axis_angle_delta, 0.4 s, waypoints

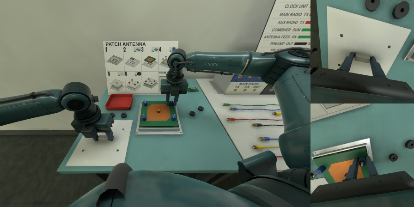R 452 -205 853, 0 0 -100, -27 -96 0, 26. L 373 113 816, 1 0 -100, -27 -96 0, 49. Base. Head -16 42. Camera 110 -23 1193, 71 -21 -67, -28 -96 0

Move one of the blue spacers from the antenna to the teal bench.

right gripper: 1.3
left position: 0.0 0.0 0.5; rotation: -0.15 0.98 -0.11 0.1; gripper: 5.6
base: 0.0 0.0 0.0
head: 0.1 0.0
